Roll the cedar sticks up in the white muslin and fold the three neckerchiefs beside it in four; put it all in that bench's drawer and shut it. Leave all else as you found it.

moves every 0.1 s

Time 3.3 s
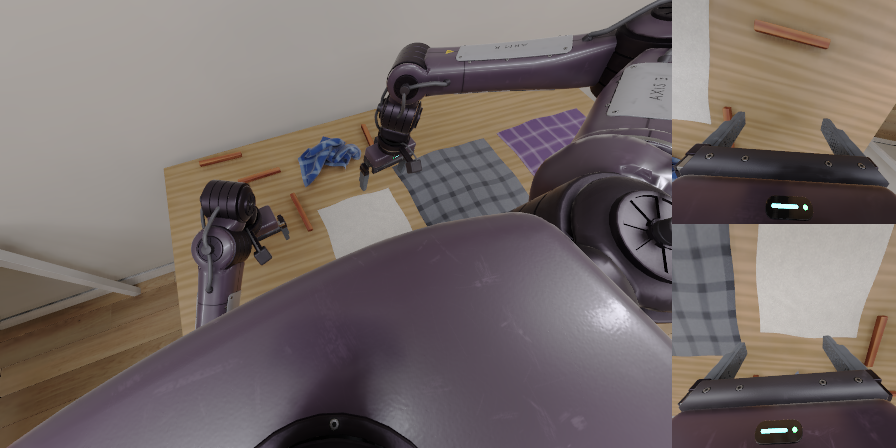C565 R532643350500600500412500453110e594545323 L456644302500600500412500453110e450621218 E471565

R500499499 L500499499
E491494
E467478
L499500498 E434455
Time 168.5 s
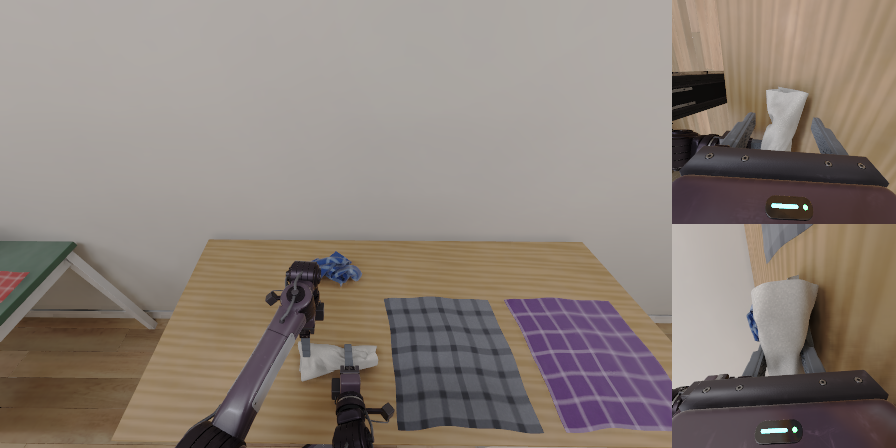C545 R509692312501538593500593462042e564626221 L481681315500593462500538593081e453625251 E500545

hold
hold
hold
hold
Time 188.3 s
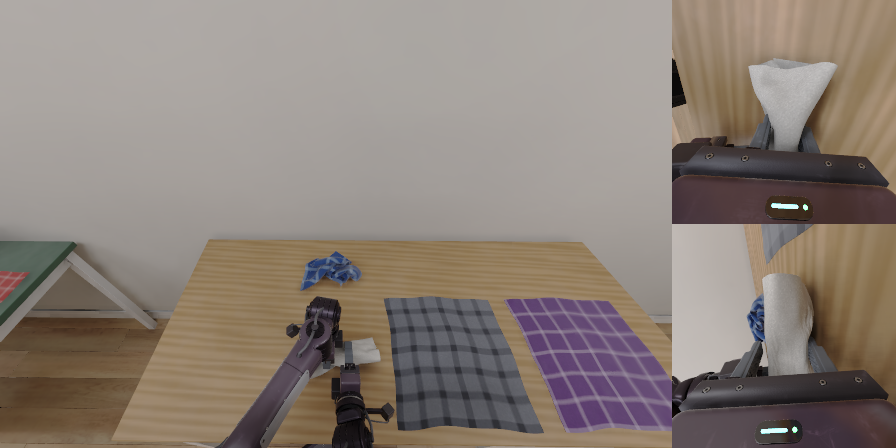C545 R509692312501538593499593462062e564626221 L494700309500598480501520598032e455627241 E500545

hold
R500498500
L500500498
hold
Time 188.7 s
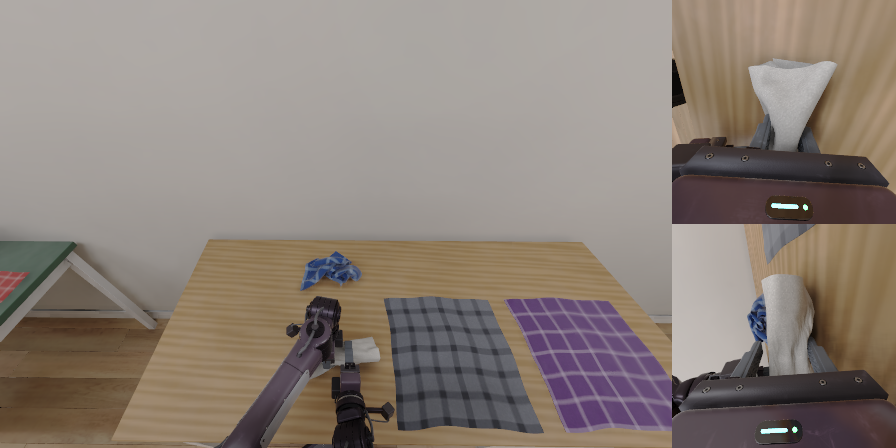C545 R509692312501538593499593462062e564626221 L494700309500598480500520598032e455627241 E500545

hold
hold
R499498495
R499496490
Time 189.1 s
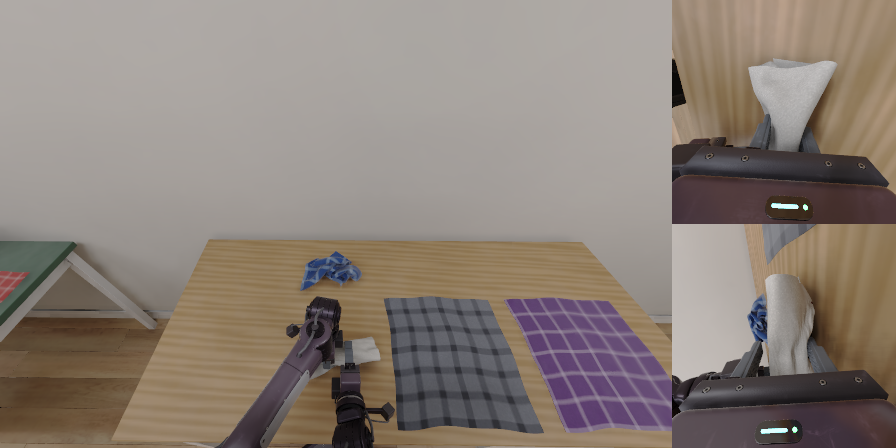C545 R509692312501538593499593462062e564626220 L494700309500598480500520598032e455627241 E500545

R500494485
R500492482 L500499499500500500497
R499492480
R500492481
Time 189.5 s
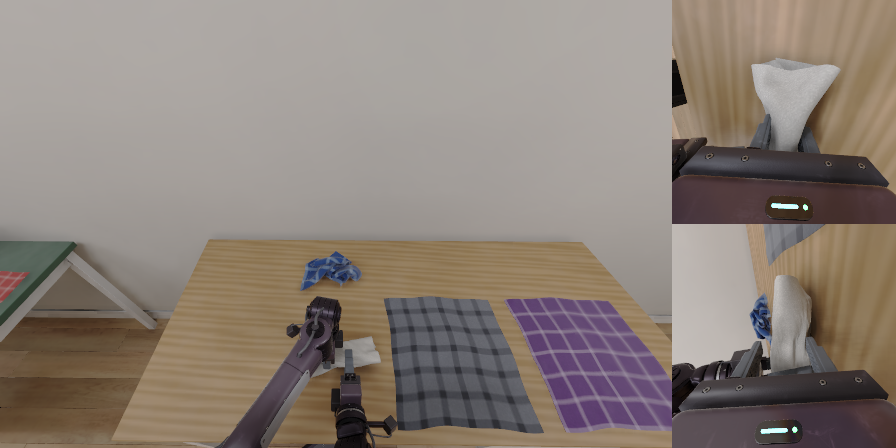C545 R509689305501538593499593462062e566625216 L494700309500598479501521598031e455627241 E500545

R500494484
R500495489
R499497494
hold
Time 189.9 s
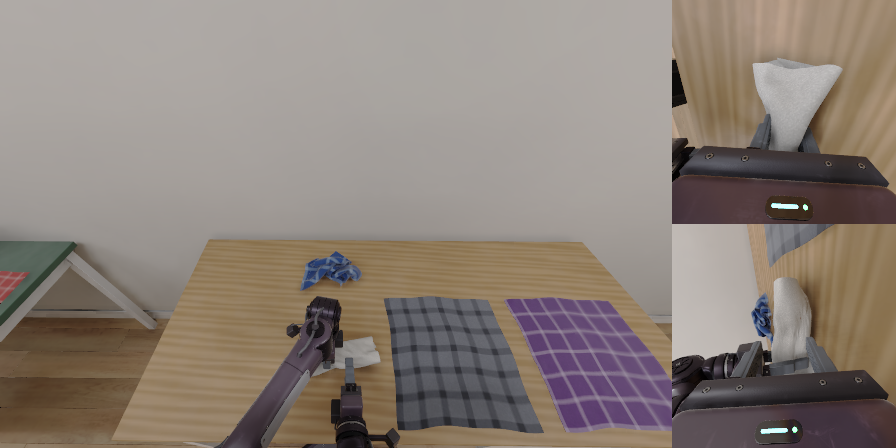C545 R509687300501538593499593462062e568624213 L494700309500598479501521598031e455627242 E500545

hold
hold
hold
hold
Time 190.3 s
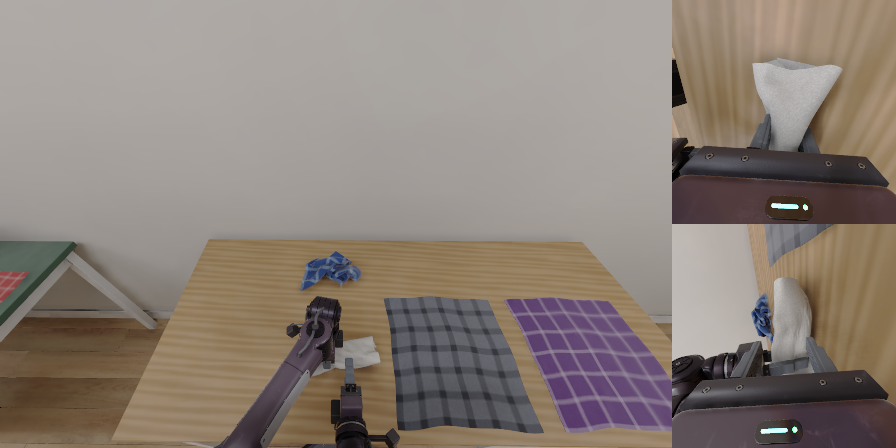C545 R509687300501538593499593462062e568624213 L494700309500598479501521598031e455627241 E500545

hold
hold
hold
hold
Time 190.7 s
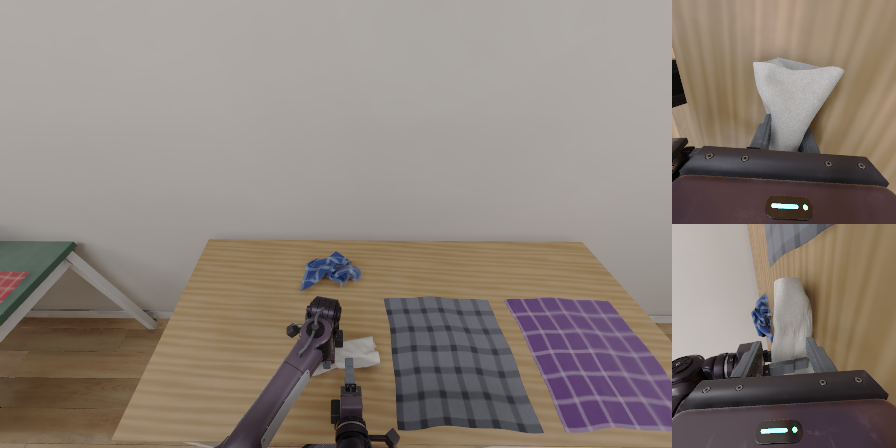C545 R509687300501538593499593462062e568624213 L494700309500598479501521598031e455627241 E500545

hold
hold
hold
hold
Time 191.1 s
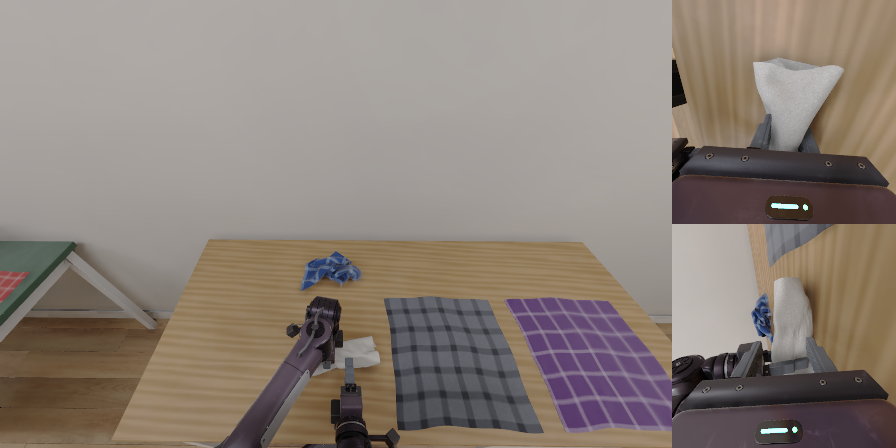C545 R509687300501538593499593462062e568624213 L494700309500598479501521598031e455627241 E500545

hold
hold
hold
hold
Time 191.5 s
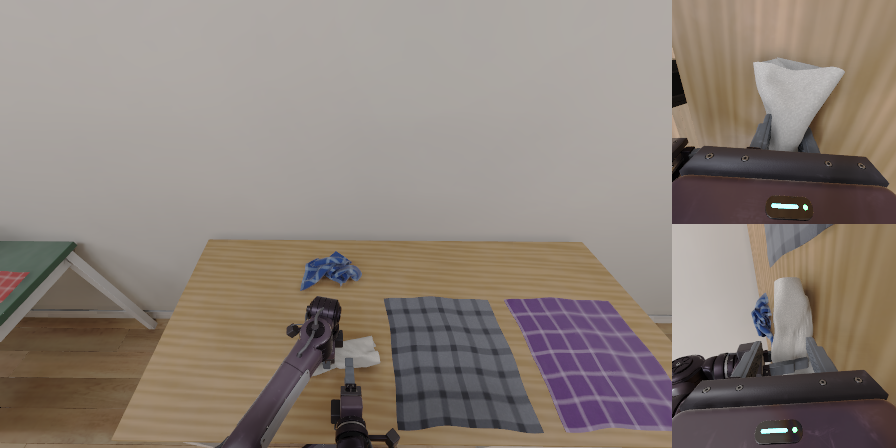C545 R509687300501538593499593462062e568624213 L494700309500598479501521598031e455627241 E500545

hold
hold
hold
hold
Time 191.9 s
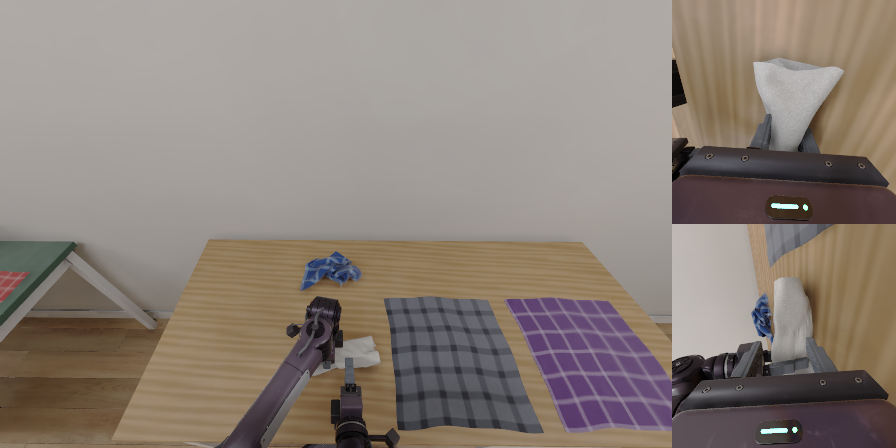C545 R509687300501538593499593462062e568624213 L494700309500598479501521598031e455627241 E500545

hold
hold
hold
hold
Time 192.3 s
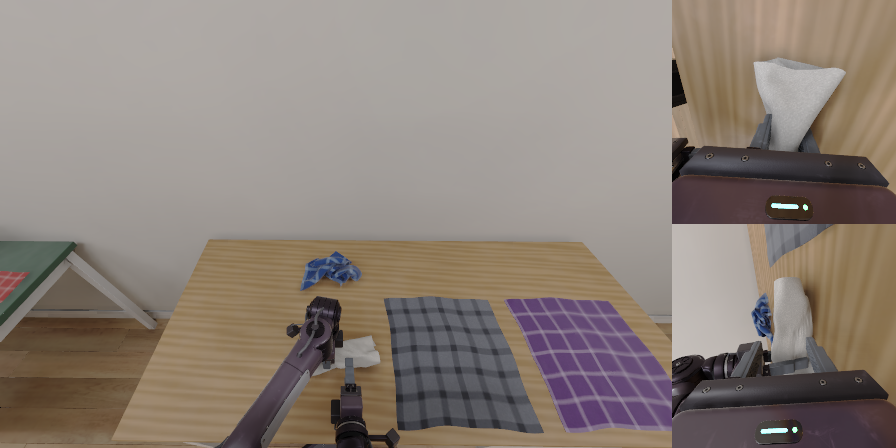C545 R509687300501538593499593462062e568624213 L494700309500598479501521598031e455627241 E500545

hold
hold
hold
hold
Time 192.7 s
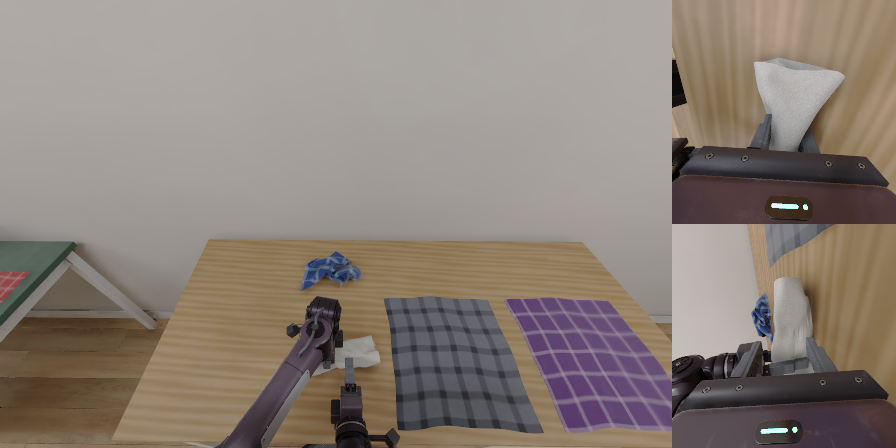C545 R509687300501538593499593462062e568624213 L494700309500598479501521598031e455627241 E500545

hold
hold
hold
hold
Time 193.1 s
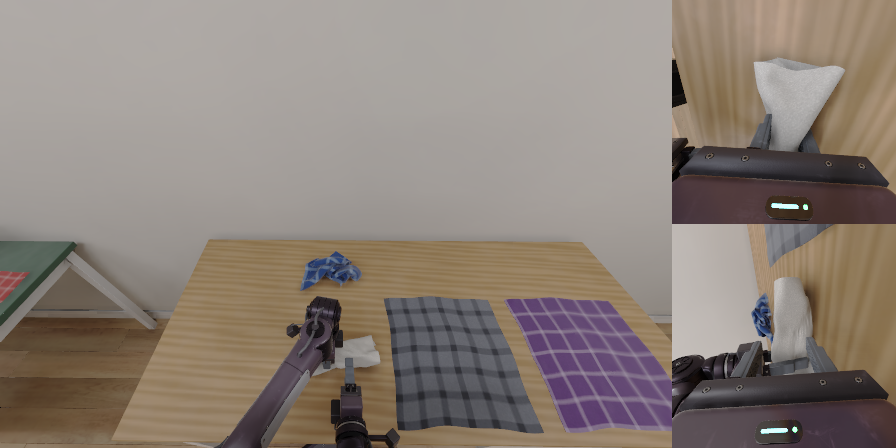C545 R509687300501538593499593462062e568624213 L494700309500598479501521598031e455627241 E500545

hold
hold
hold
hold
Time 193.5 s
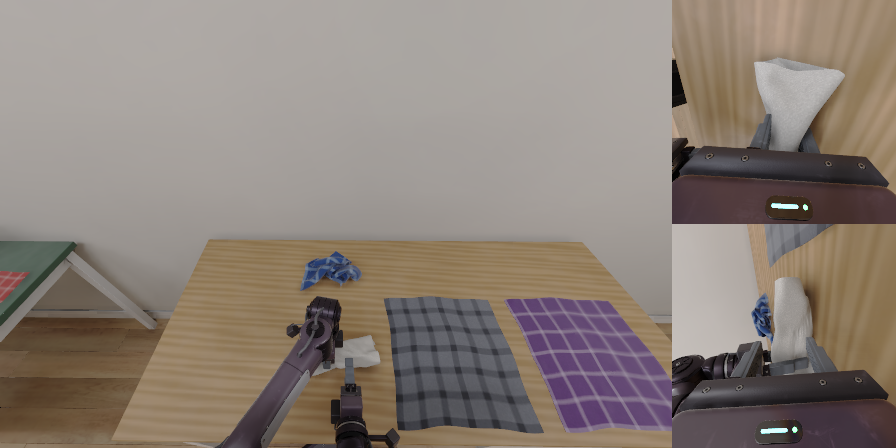C545 R509687300501538593499593462062e568624213 L494700309500598479501521598031e455627241 E500545

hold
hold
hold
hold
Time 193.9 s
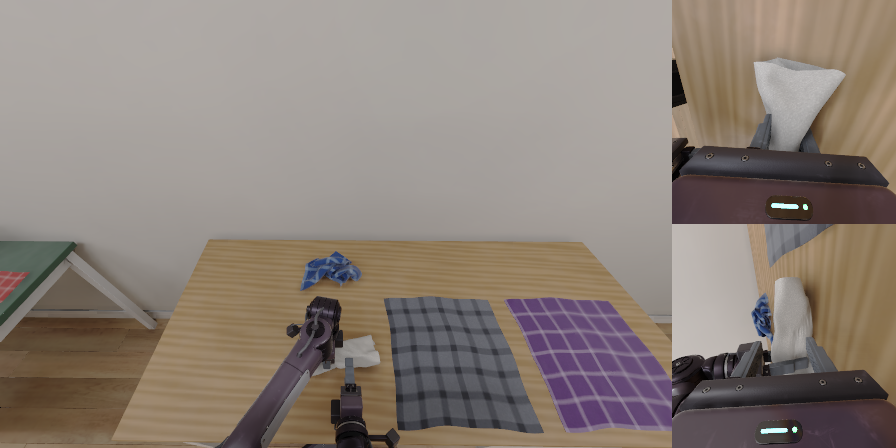C545 R509687300501538593499593462062e568624213 L494700309500598479501521598031e455627241 E500545

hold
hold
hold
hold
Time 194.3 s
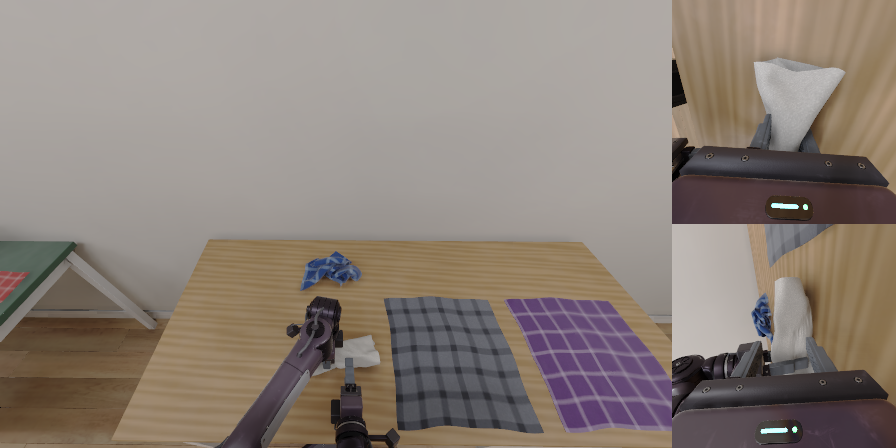C545 R509687300501538593499593462062e568624213 L494700309500598479501521598031e455627241 E500545

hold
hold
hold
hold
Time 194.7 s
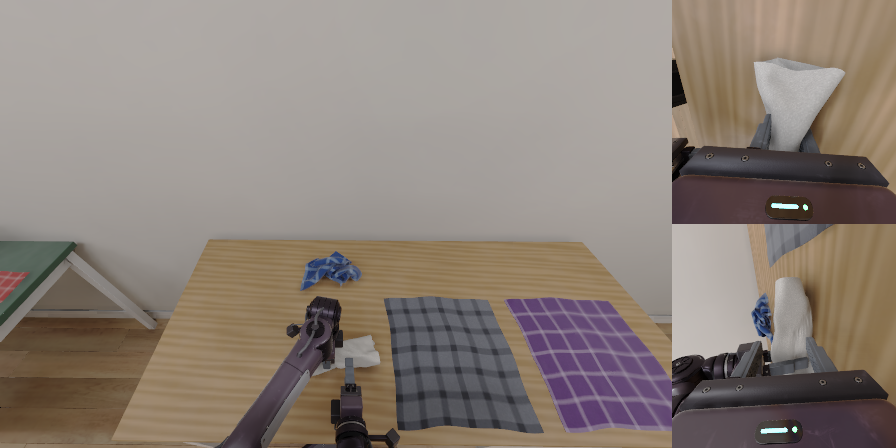C545 R509687300501538593499593462062e568624213 L494700309500598479501521598031e455627241 E500545

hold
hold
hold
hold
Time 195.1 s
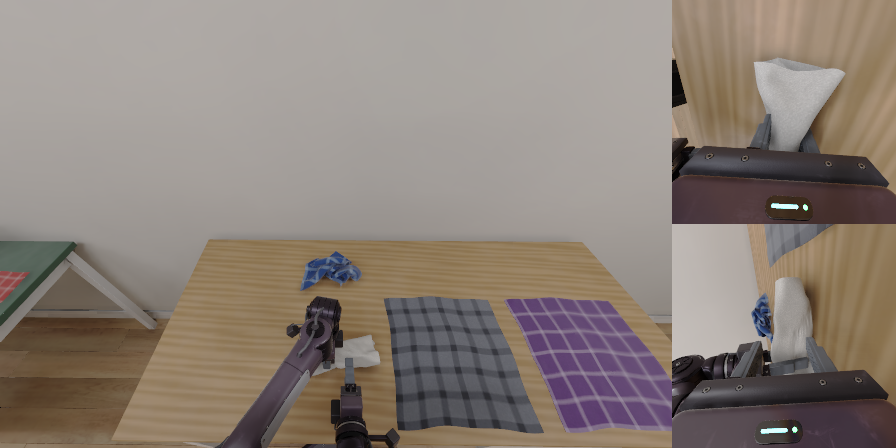C545 R509687300501538593499593462062e568624213 L494700309500598479501521598031e455627241 E500545

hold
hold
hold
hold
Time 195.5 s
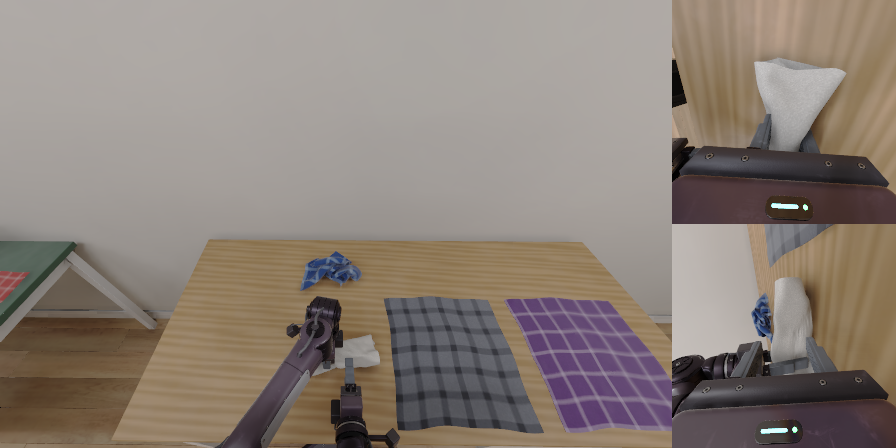C545 R509687300501538593499593462062e568624213 L494700309500598479501521598031e455627241 E500545

R501499499
R504498498498500500500 L499500499502500500500
R507496496496500500500 L500500500505500500500
R512492495493500500500 L500499500508500500500
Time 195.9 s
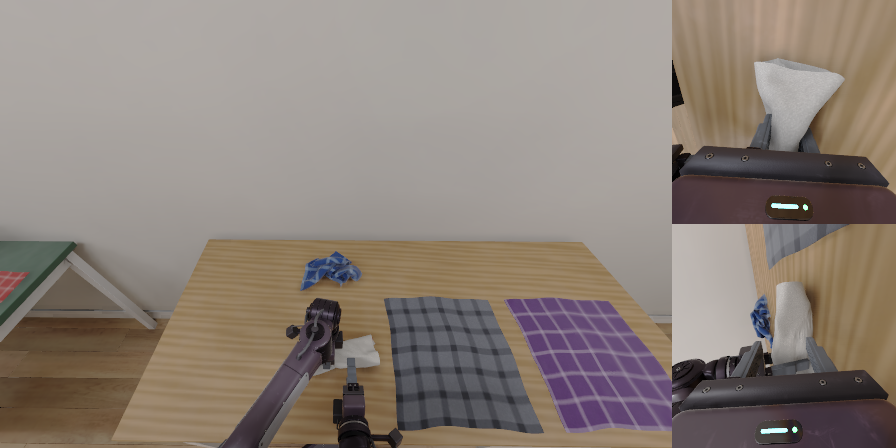C545 R510686300501540592499592460062e570624213 L494700309500598481501519598031e454627240 E500545

R516490494490500500500 L500499501510500500500
R518490494489500500500 L500499501511500500500
R517491495490500500500 L500499501511500500500e491501489
R515492497490500500500 L499499501511500500500
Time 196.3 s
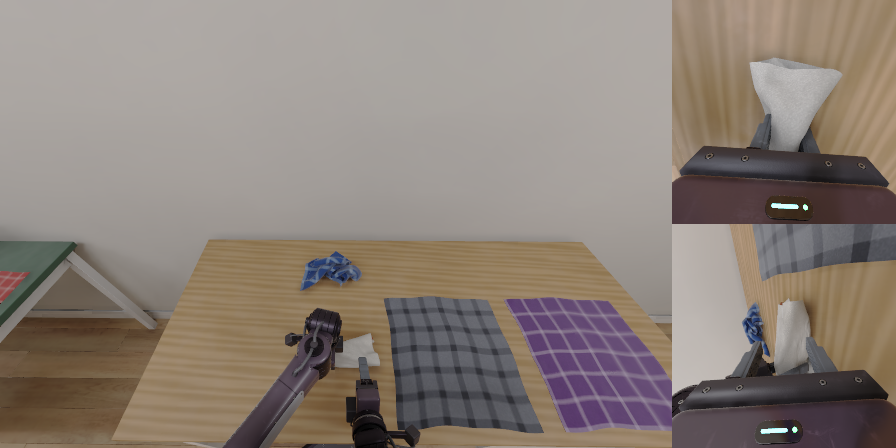C545 R517682298501553585499585447062e581620211 L494700310500600497501503600031e449628235 E500545

R514493499491500500500 L499498501511500500500
R514494500491500500500 L499497501510500500500
R512495500491500500500 L499497501510500500500
R506496500e502496491
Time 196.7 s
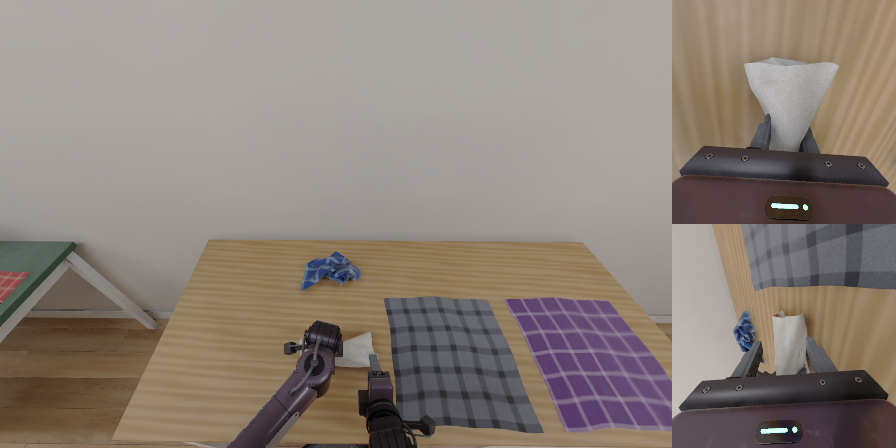C545 R524679297501566575499575434062e588617211 L494700311500599514501486599031e443628231 E500545

R502498500499500500500e488497477 L500499499502500500497
Re479496470
Re476495469
Re473494470
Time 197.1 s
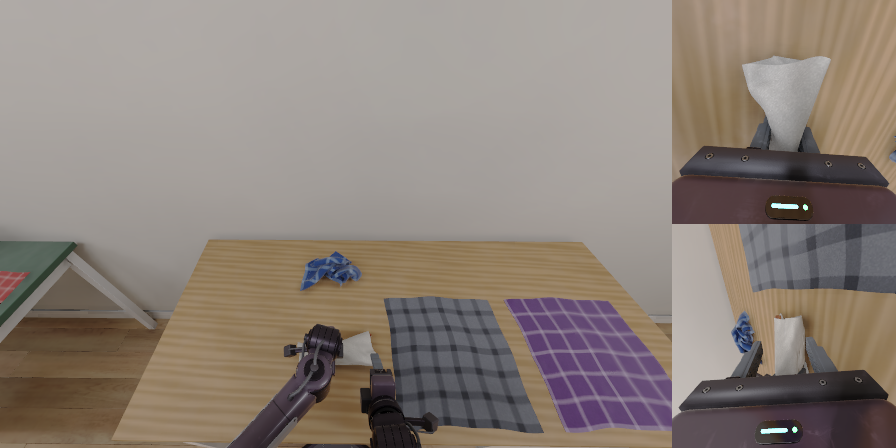C545 R524679298501567574499574433062e580615199 L494699311500599516501484599031e443628231 E500545

Re471493472
Re469491474
Re467490476
Re465489479
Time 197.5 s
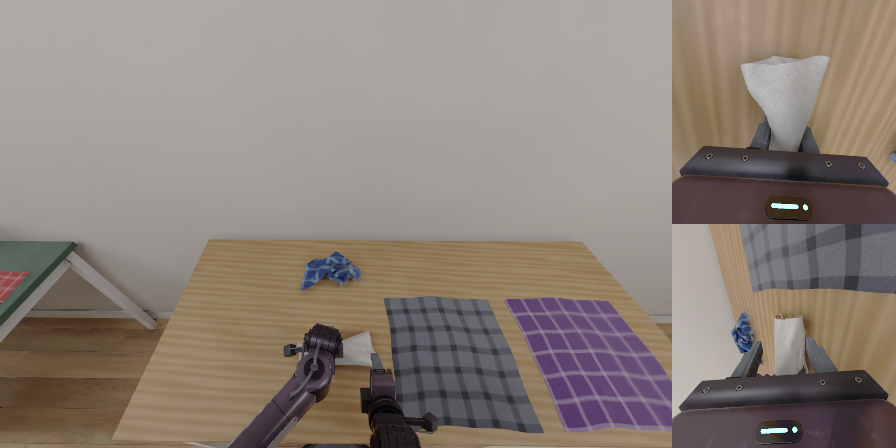C545 R525679298501567574499574433062e566611187 L494699311500599516501484599031e443628231 E500545

R501499499499500500497e469489483 L500499500502500500500
R506497500495500500497e483494492 L500499501506500500500
R511496501492500500500e496500499 L500498501509500500500
R512496502491500500500 L500497501510500500497
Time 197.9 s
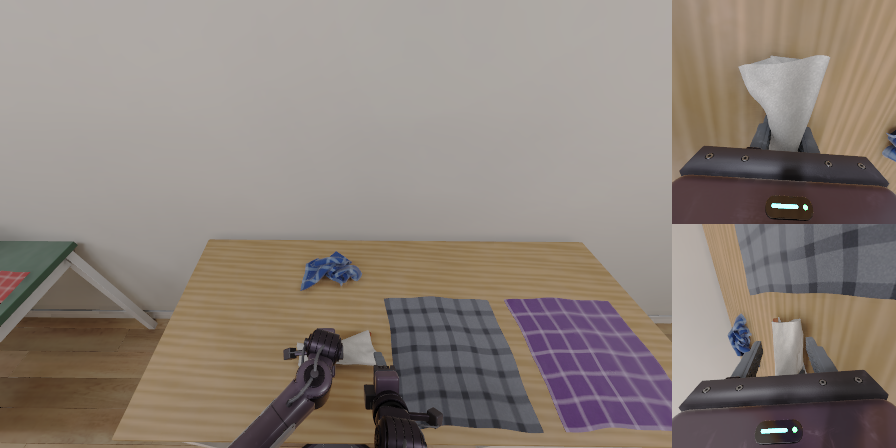C545 R527678298501572569499569428060e558608183 L494699312500597524501476597031e440628231 E500545

R510497502491500500500 L500497501511500500500
R508498502491500500500 L500497501511500500500
R506499503491500500500 L500497501511500500500
R506499503491500500500 L500497501511500500500
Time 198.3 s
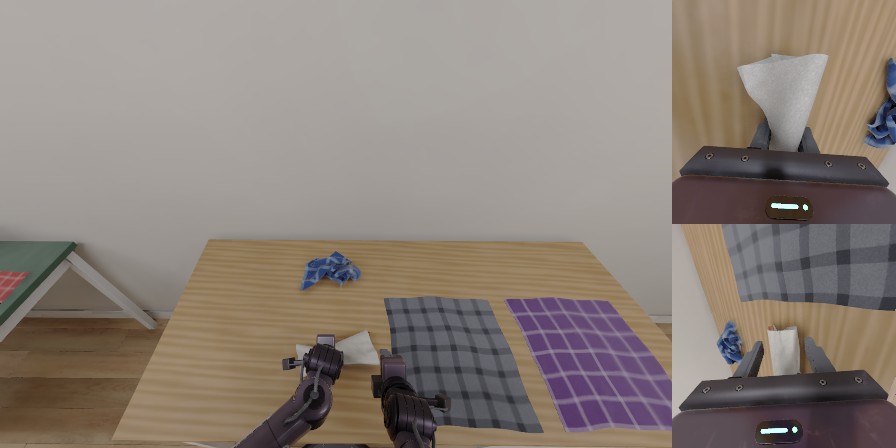C545 R531677299500581559499559419059e557611186 L494698313500592539501461592031e434627230 E500545

R506499503492500500500 L500497501511500499500
R506499503492500500500 L500497502511500500500
R505500502491500500500 L500498501511500500500
R505501503491500500500 L499498501511500500500
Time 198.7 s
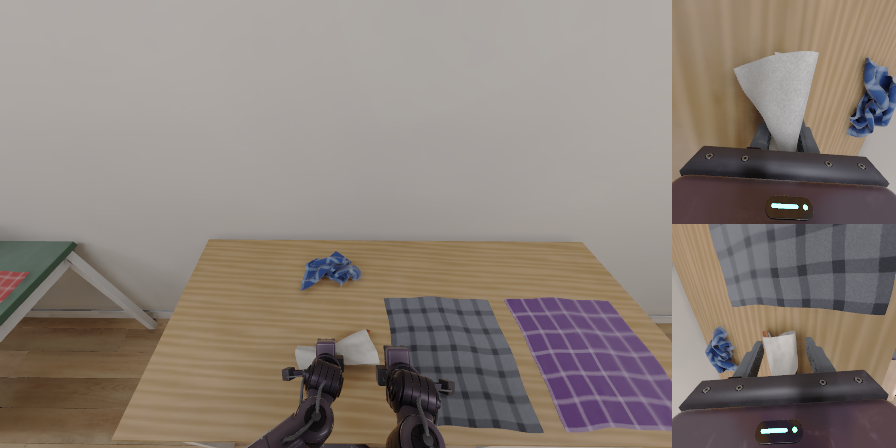C545 R534677301500588547499547412059e555615191 L494697314500584554500446584031e431627229 E500545

R504502504492500500500e495511518 L500498500511500500500
R503502504492500500500e497511519 L500498501511500500500
R503502503492500500500e502511522 L500499500511500500500
R503502503492500500500 L500498500511500500500
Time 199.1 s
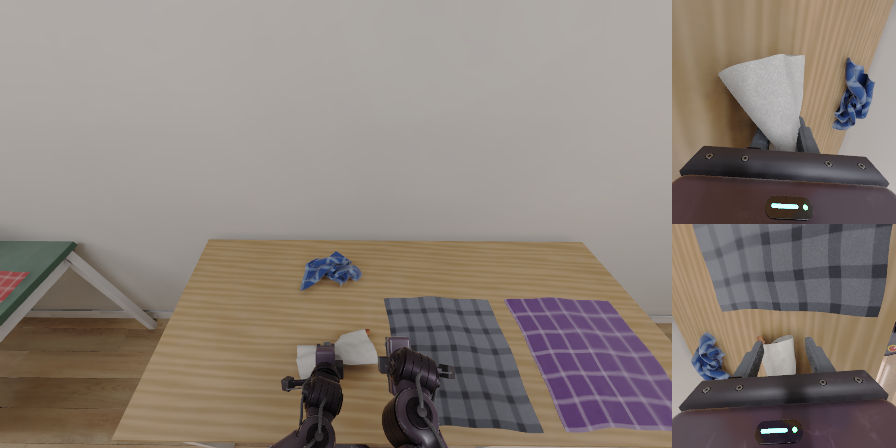C545 R535678303500593536499536407059e555620199 L494697314500574568500432574031e430627229 E500545

R503501503492500500500 L500498500510500500500
R502501503491500502500 L500498501510500500500
R502502504491500504500 L500499500511500500500
R501503504491499505500 L500499500510500500500
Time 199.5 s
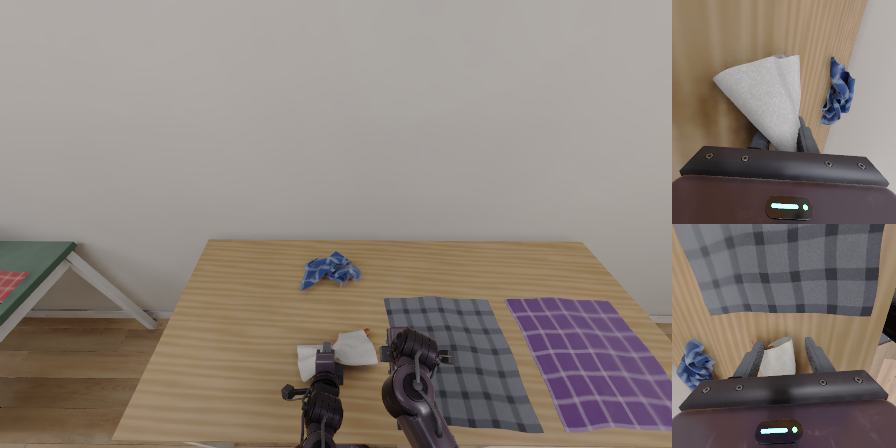C545 R536679305497597523498523403059e555624208 L494696315500562579500421562031e431627228 E500545

R499502504492499506500 L500499500509500500500
R499502504492499506500 L500499500509500500500
R500503504492499506500 L500499500509500500500
R500502504492499507500 L500499500509500500500
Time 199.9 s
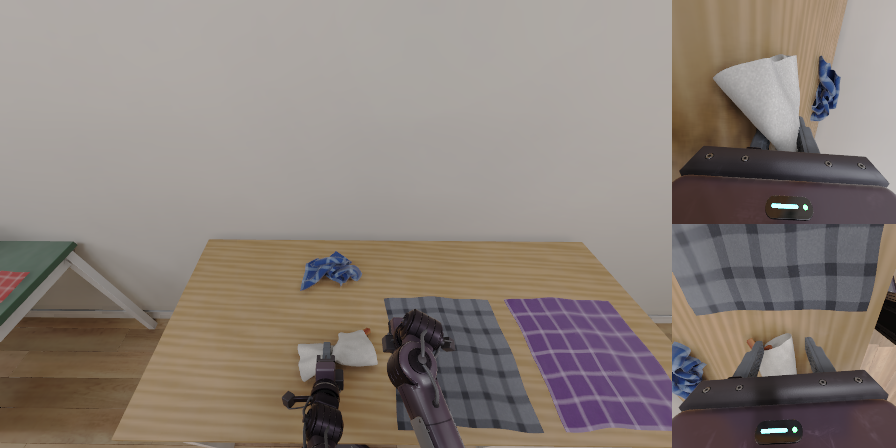C545 R536681307487599510498510401059e548625214 L494696315500550586501414550031e434627228 E500545

R499501503492499507500 L500499500509500500500
R499501502494499505500 L500499499507500500500
R500501501496500503500 L500499499504500500500
R500500500 L500499499502500500500
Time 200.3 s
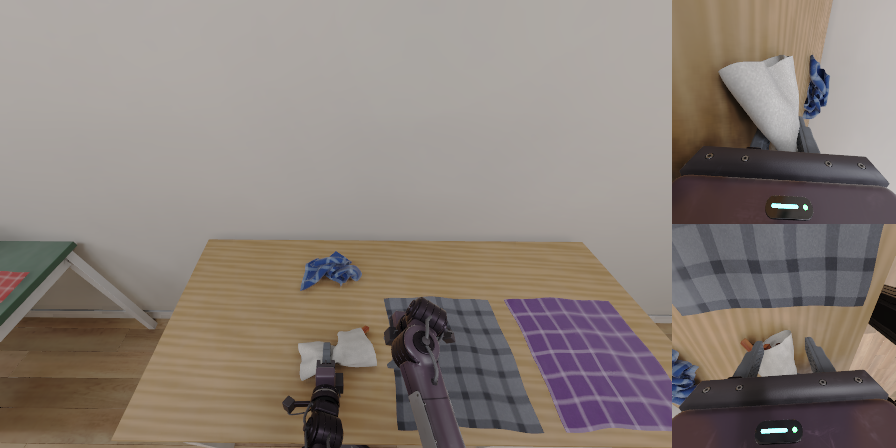C545 R536682308479598501499501400059e543626220 L494696315500542591501409542031e436627228 E500545

hold
hold
hold
hold
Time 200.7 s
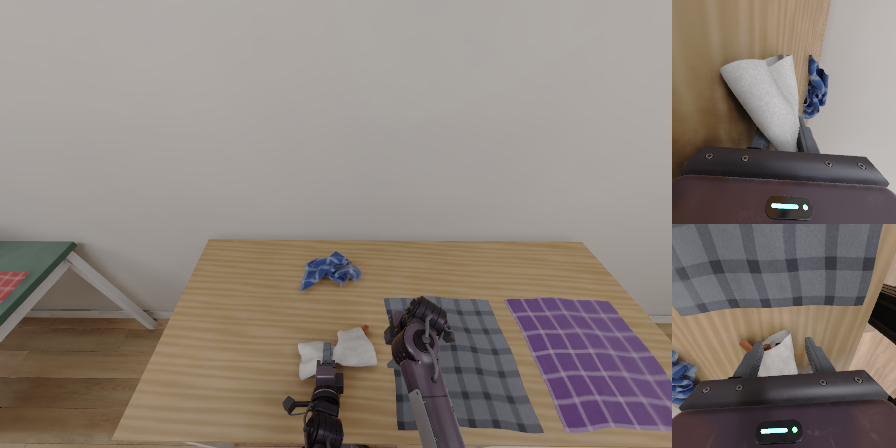C545 R536682308479598500499500400059e543626221 L494696315500541591501409541031e437627228 E500545

hold
hold
L500499499
hold
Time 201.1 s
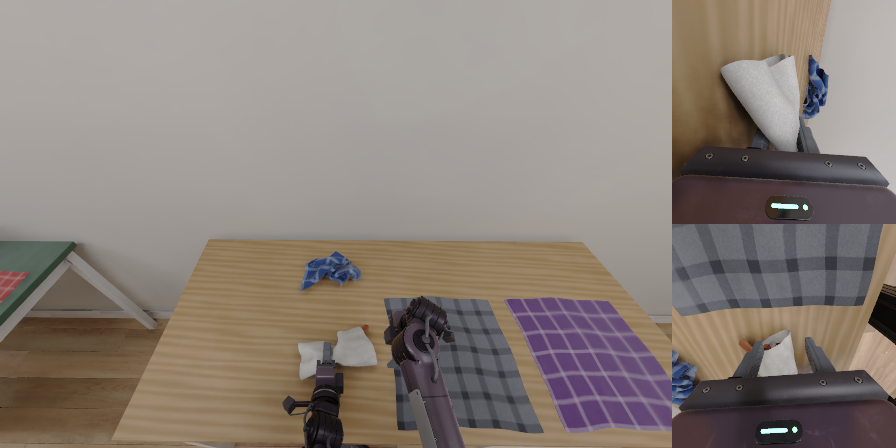C545 R536682308479598500499500400059e543626221 L494696315500541591501409541031e437627228 E500545

hold
hold
hold
hold
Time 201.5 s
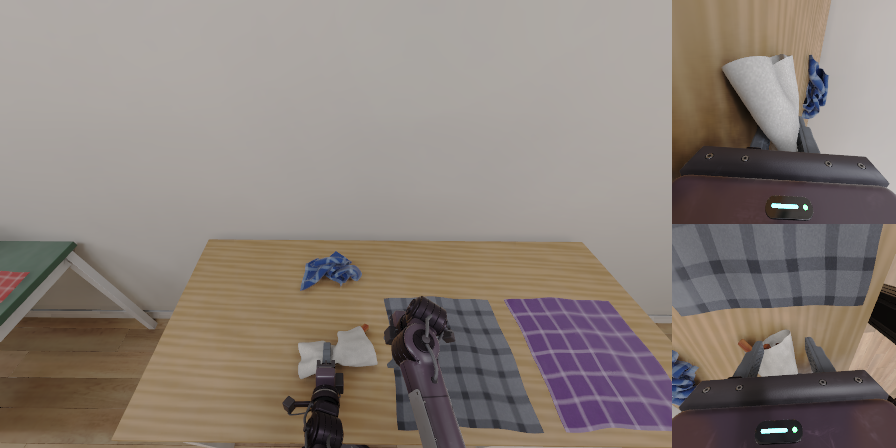C545 R536682308479598500499500400059e543626221 L494696315500541591501409541031e437627228 E500545

hold
hold
hold
hold
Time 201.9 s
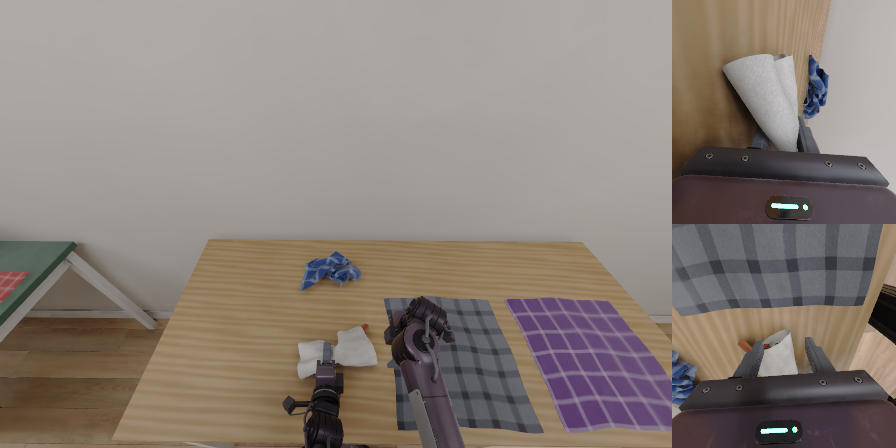C545 R536682308479598500499500400059e543626221 L494696315500541591501409541031e437627228 E500545

hold
L500500499498500499500
L500500499496500499500
L500500498493500500500
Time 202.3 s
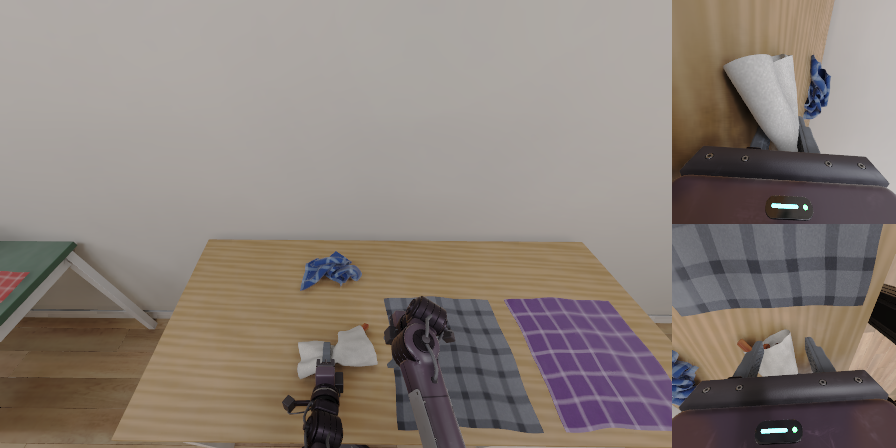C545 R536682308479598500499500400059e543626221 L494696315501544590500410544031e435627228 E500545

L500501498491500500500
L499501498491500500500
L500501498491500500500
L500501498490500500500
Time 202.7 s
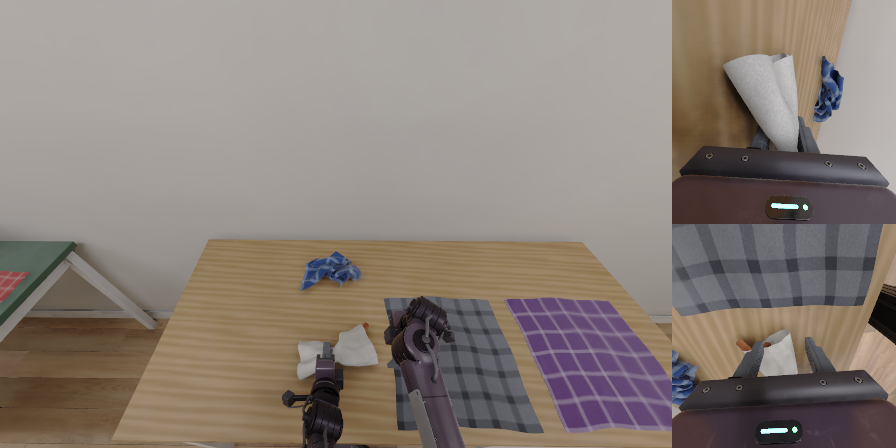C545 R536682308479598500499500400059e543626221 L494697315500556583500417556031e433627227 E500545

L500501498490500500500
L500501498491500500500
L500500497491500500500
L499501497490500500500
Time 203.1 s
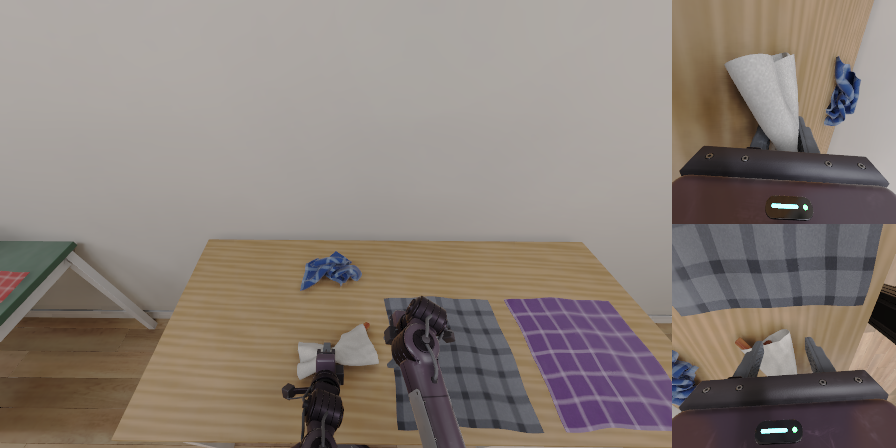C545 R536682308479598500499500400059e543626221 L494697314500568574501426568031e431627228 E500545

L500501498490500500500
L500501498491500499500
L500501498491500499500
L500501498492500500500
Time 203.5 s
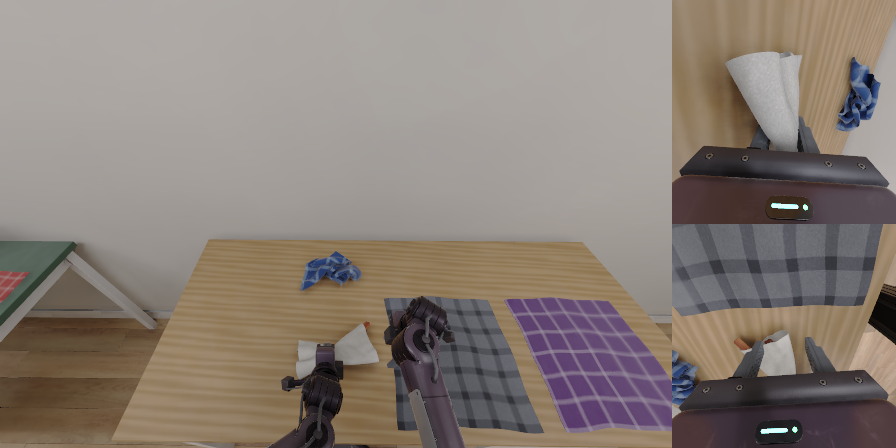C545 R536682308479598500499500400059e543626221 L494698314501577564500436577031e430627228 E500545

L500500498495500500500
L500499498498500500500
hold
L500500499
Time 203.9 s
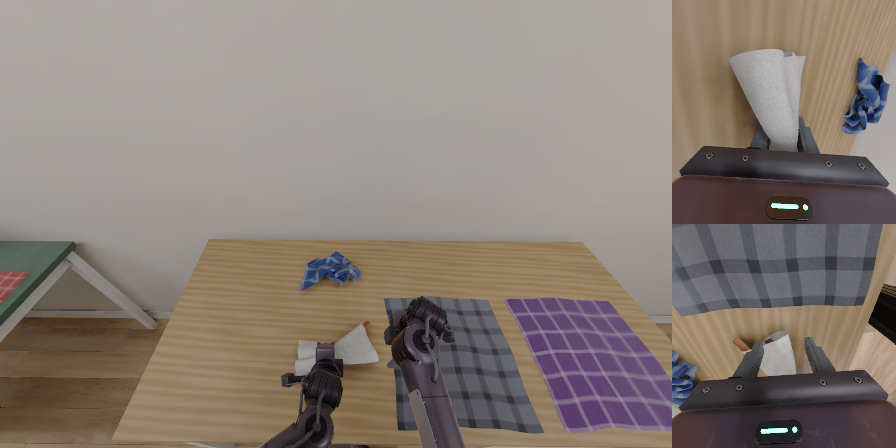C545 R536682308479598500499500400059e543626221 L494698313501581559500441581031e431627228 E500545

hold
hold
L500499499500500500510
L500499499500500500507
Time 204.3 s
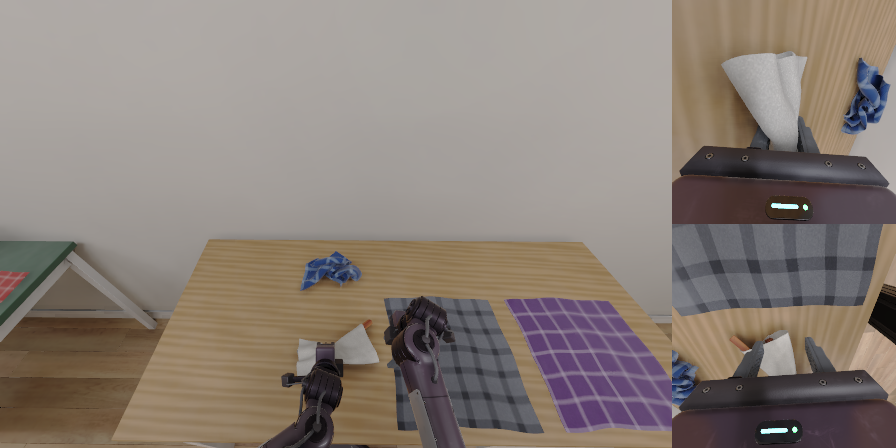C545 R536682308479598500499500400059e543626221 L494698313501581559500441581031e431627228 E500545

hold
hold
L500499499500500500507
L500498500
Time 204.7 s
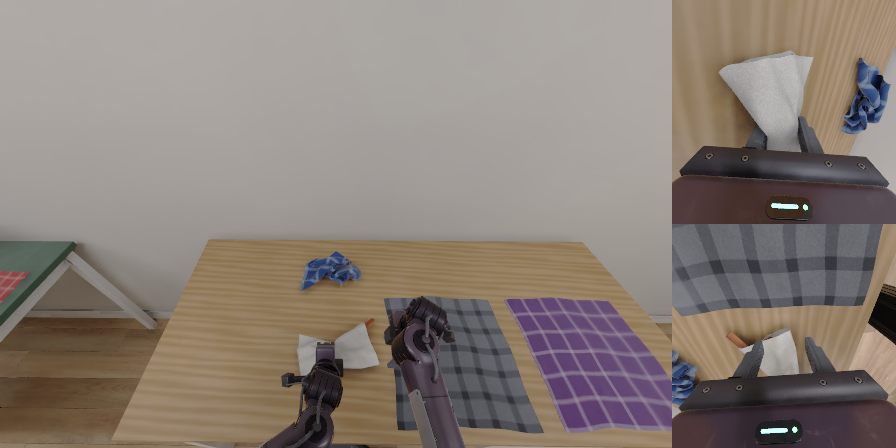C545 R536682308479598500499500400059e543626221 L494698313501581559500441581038e431627228 E500545

L500498500500500500516
L500497499
L500496499500500500518
L500497498
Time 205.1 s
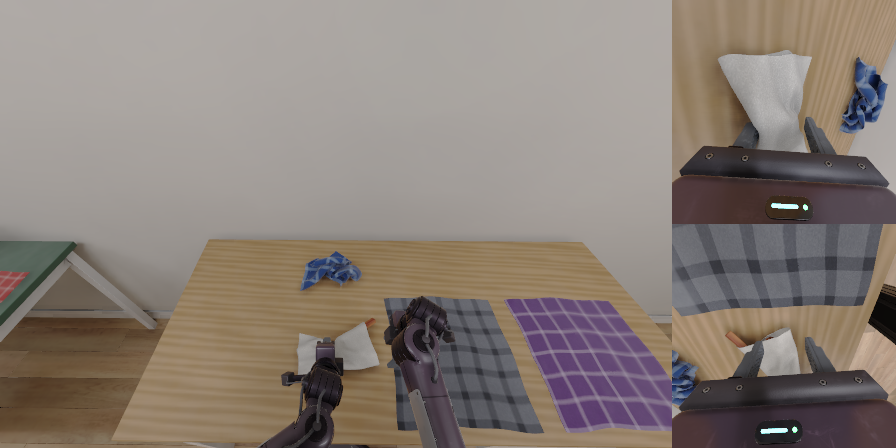C545 R536682308479598500499500400059e543626221 L494697314501581559500441581063e431627228 E500545

L500498498
L500496499
hold
hold
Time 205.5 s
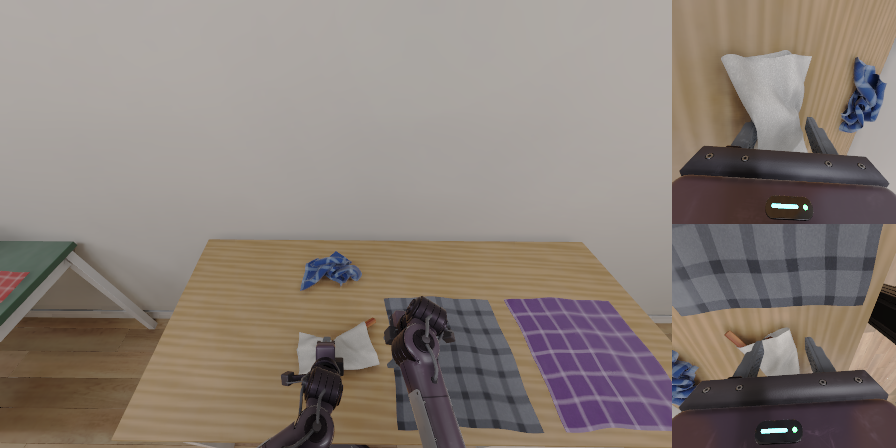C545 R536682308479598500499500400059e543626221 L494696313501581559500441581063e430627228 E500545

hold
hold
L500493496
L500488491
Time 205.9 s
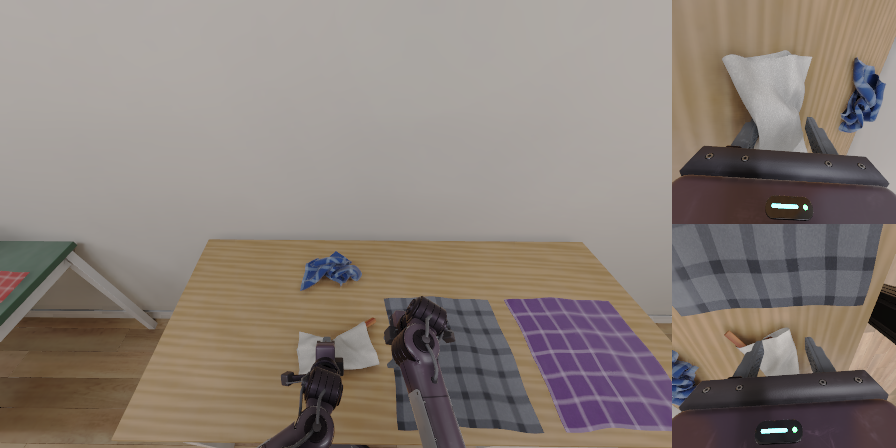C545 R536682308479598500499500400059e543626221 L494695313501581559500441581063e430627228 E500545

L499484487
L498480485499500500500
L493478485496500499500
L487480488492501498500
